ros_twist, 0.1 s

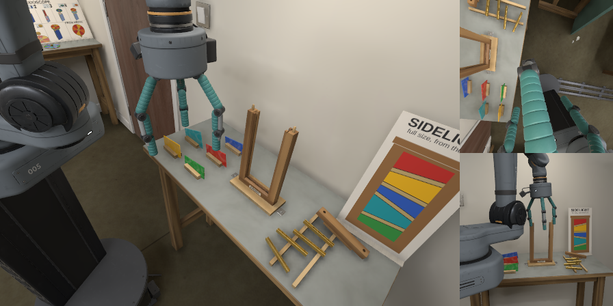R 432 109 308, 8 -4 -100, 48 -88 7, 118. Base. Camera 627 -220 591, -23 74 -63, 94 34 7

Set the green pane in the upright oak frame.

twist: {linear: {x: -0.090, y: 0.222, z: -0.150}, angular: {x: -0.03, y: 0.15, z: 1.14}}
gripper: {position: 0.079}
cmd_vel: {linear: {x: 0.000, y: 0.000}, angular: {z: 0.00}}
